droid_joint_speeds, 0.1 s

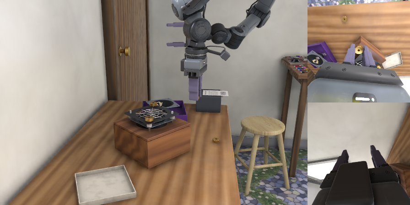R joints 20 43 -74 116 51 -18 117, 505 -100 346, 95 33 0, 0 0 -100, 70. L joints 69 55 -98 119 -73 -22 143, 345 251 199, 0 -1 -100, 14 99 -1, 25. Torso joints 608. Base. Camera 219 1211 508, 25 -91 -33, -97 -26 -2

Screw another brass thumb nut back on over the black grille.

[0.01, 0.00, 0.00, -0.01, -0.01, 0.00, 0.01, 0.26, -0.04, -0.11, 0.27, -0.54, -0.07, 0.19, 1.29, 1.00, 0.000, 0.000, 0.000, 0.00]
